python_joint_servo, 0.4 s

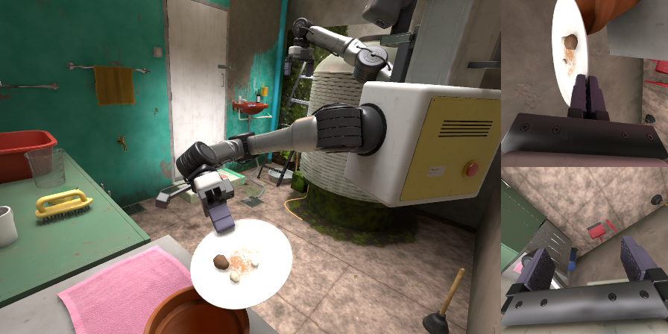R joints 123 -20 -118 14 -44 110 -145, 593 72 520, 0 0 -100, 0 -100 0, 94. L joints 68 17 102 132 63 61 128, -40 523 207, -82 -23 -52, 56 -16 -82, 3. Torso joints 378. Base. Camera -454 614 497, 89 -30 -35, -29 -95 7
right.servo_j([2.140, -0.349, -2.066, 0.253, -0.773, 1.926, -2.530])
right.gripper.move(0.094)
left.servo_j([1.195, 0.291, 1.778, 2.297, 1.102, 1.058, 2.230])
left.gripper.move(0.003)
torso.move(0.378)
base.move(0.000, 0.000, 0.000)

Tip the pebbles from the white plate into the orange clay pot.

left.servo_j([1.195, 0.338, 1.792, 2.299, 1.079, 1.071, 2.195])
left.gripper.move(0.000)
